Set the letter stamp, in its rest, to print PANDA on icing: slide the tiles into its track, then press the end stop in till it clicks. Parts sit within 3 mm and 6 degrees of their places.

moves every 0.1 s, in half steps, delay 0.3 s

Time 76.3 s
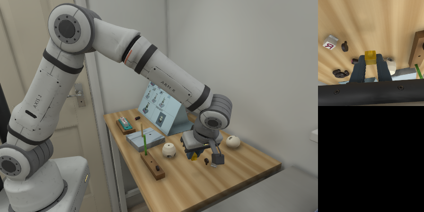C520 R524595379480586546408500460019e458495361

R500512489499486498500
R499504498
R500500500500500500500
hold
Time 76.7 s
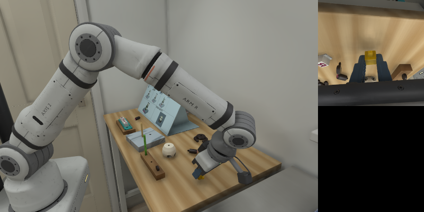C520 R526602371469586540421500439019e466502358

hold
hold
R500500500
R500506500
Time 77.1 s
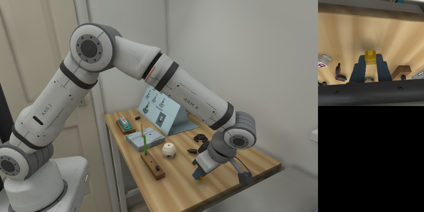C520 R526602371469586540421500439019e466502358

R500510500
R500510500
R500508500
R500508500
R500508500
R500506500
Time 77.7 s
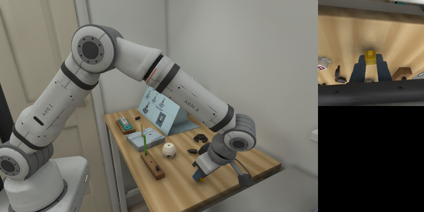C520 R526604371469586540421500439019e467503358

R498506501
R500500500
hold
hold
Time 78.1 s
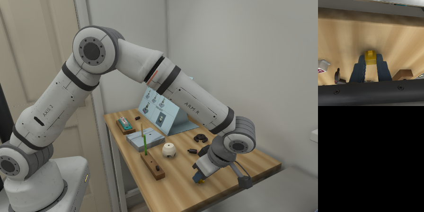C520 R526605371470587540421500439019e467503358

hold
hold
hold
R498500501500500500517
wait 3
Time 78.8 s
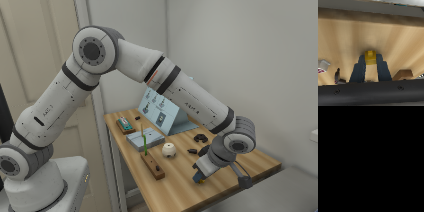C520 R526605371469587540421500439019e467503358

hold
hold
R500492500
R500480500
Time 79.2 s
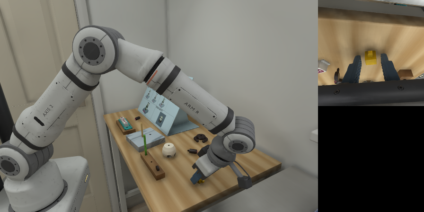C520 R526605371469586540421500439036e467503358

R500470500495500498500
R501468502483500495500
R499470504469502492500
R501472508457504486500
R497474510447504481500
